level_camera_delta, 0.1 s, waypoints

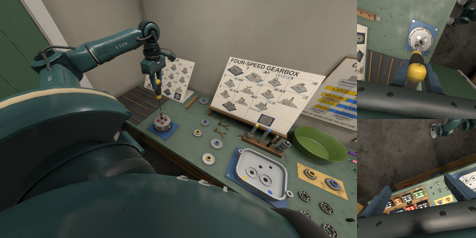R 438 137 -279, 0 100 0, -72 0 69, 110. L -102 299 513, 1 100 0, -48 0 -87, 31. Base. Head 44 46. Camera 585, 0 72 69, 100 0 0

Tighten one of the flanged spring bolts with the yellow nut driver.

R500500500 L502498500500495499490 B500500500 E497500
